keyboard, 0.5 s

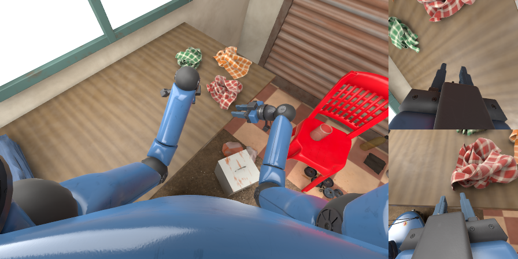R 205 685 470, -65 60 47, 56 -3 83, 34. L -23 588 477, -1 91 42, 3 42 -91, 34. Base. Camera 1523, 0 88 47, 100 0 0

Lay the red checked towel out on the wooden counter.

R> a2 f6 w2 k1 j2
